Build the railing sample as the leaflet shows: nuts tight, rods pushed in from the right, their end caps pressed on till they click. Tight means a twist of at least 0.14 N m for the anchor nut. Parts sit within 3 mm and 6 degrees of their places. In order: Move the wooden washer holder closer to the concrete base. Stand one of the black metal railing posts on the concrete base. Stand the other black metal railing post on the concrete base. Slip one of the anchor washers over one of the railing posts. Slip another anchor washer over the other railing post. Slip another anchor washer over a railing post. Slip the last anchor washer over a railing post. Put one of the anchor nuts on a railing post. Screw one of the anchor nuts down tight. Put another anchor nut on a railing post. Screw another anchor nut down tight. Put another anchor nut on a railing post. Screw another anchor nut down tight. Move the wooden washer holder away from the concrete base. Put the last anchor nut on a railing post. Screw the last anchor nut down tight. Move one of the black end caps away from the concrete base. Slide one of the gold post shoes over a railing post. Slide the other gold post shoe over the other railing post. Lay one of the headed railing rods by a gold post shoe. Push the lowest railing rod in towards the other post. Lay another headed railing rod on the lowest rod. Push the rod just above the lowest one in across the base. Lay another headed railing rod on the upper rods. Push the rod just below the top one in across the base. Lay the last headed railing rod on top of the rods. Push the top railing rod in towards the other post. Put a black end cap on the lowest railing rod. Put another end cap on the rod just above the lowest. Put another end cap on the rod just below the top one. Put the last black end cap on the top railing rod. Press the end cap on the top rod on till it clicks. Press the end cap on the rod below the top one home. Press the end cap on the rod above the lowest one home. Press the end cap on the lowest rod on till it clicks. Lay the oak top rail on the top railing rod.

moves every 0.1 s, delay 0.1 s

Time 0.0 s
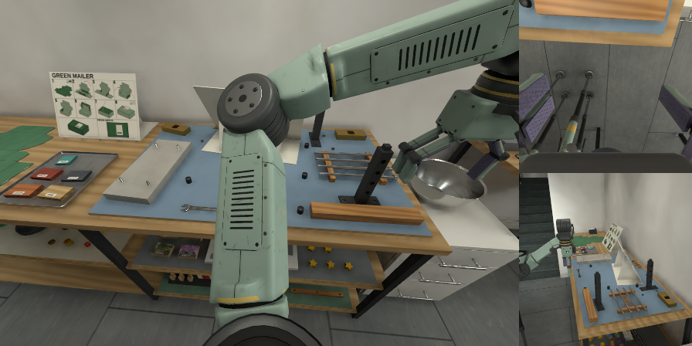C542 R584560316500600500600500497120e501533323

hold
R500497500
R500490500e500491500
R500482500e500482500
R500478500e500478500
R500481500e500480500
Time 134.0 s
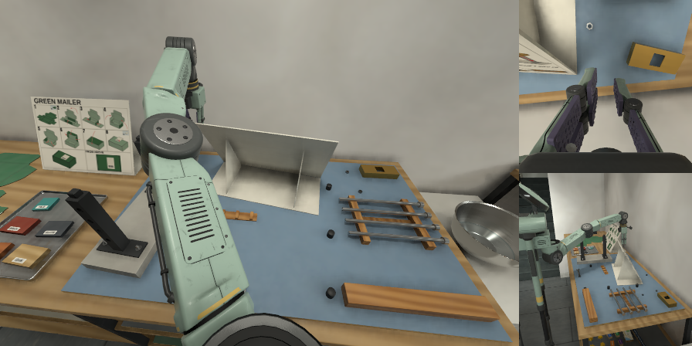C542 R444587410493600505401492513020e464548321

R491510500501482501500
R491510499500482501500
R491510500500481500500
R492510500501481500500
R493511499501482500500
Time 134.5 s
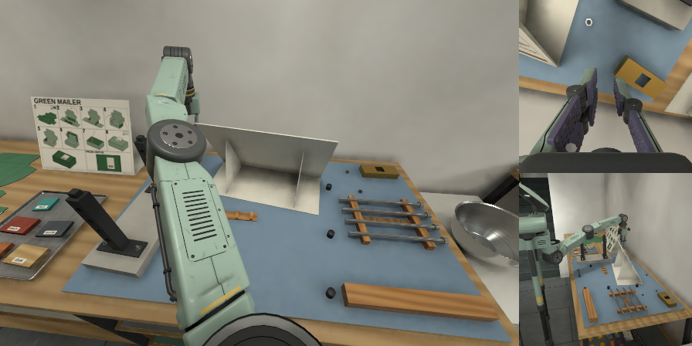C542 R439592410491600503403492477020e465551322

R493510499501482500500
R494510500501482500500
R495510500500482500500
R495510499500482500500
R496511499501481500500
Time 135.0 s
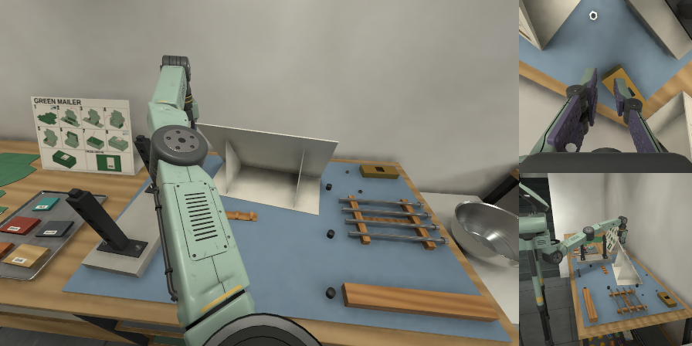C542 R436598410491600501417493445020e465554323

R496510499501481500500
R497510499501482500500
R499511499501482500500
R498510499501482500500
R499510499501482500500
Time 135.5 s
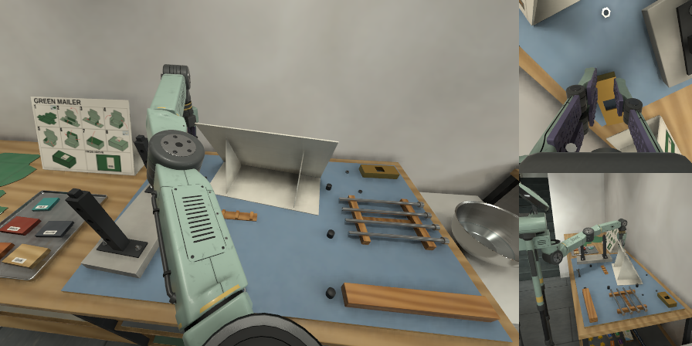C542 R434604409490600500441494419020e463557323

R501510499501482499500
R501510499500481499500
R501509498500481499500
R503509498501482499500
R502509498501482499500
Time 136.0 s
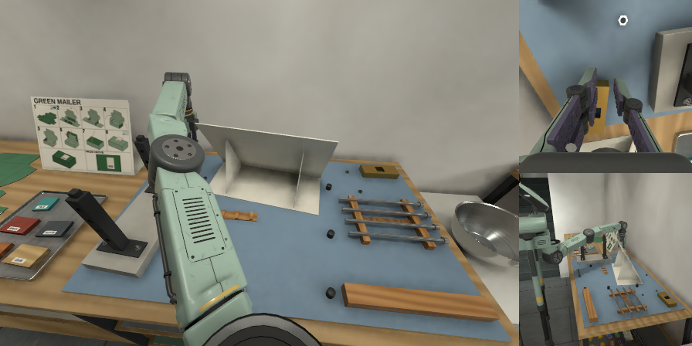C542 R435609408492600497473495404020e462559323

R503509497500481498500e498500499
R504509497500481498500
R504508497500482499500
R504507497500482498500
R505507497500482498500
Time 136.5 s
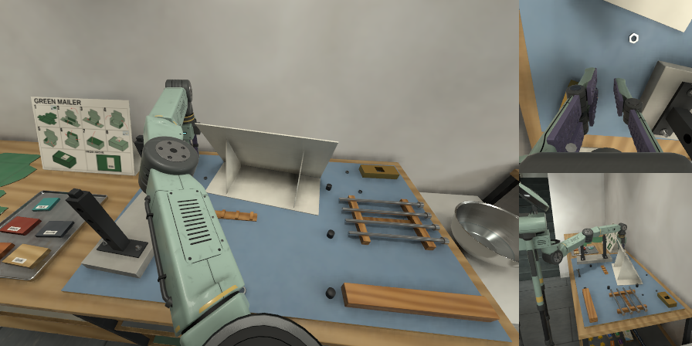C542 R437614407496600496508496400020e459559322

R505507496499482498500
R505506495499481498500
R505505495499482497500
R505504495499482497500
R505504494498482497500
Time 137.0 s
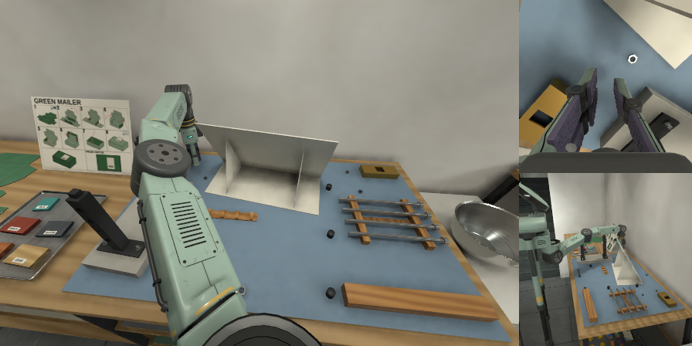C542 R439617405502600494542494409020e456560320

R505504493498482497500
R505503492498481497500
R504501493497482498500
R503500496498490499500
hold
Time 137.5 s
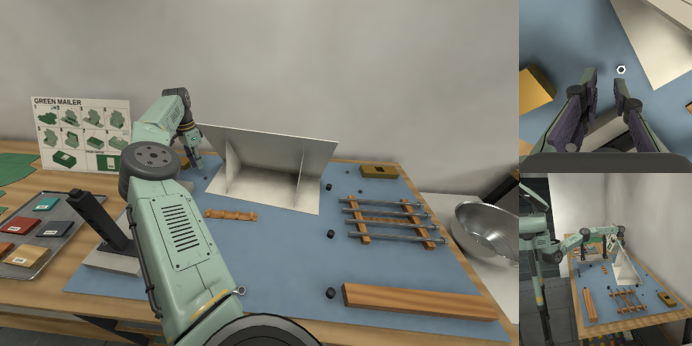C542 R442619401509599492569488429020e452559317

hold
hold
R502499497499493498500
R504499493498485497500
R503499492497485498500
R502499494498488498500
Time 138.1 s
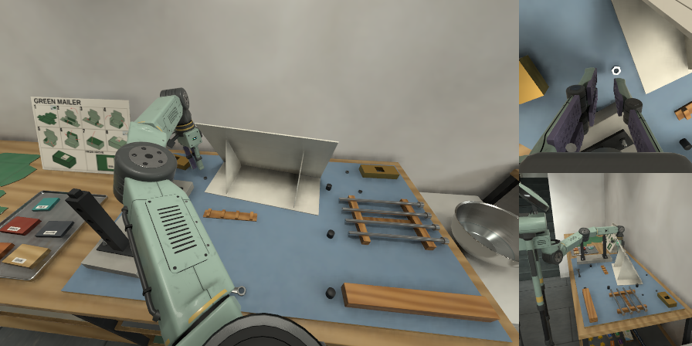C542 R443619399512599491577485438020e450558315

R501499497499493499500
R500499499499497500500
R501500500
hold
hold
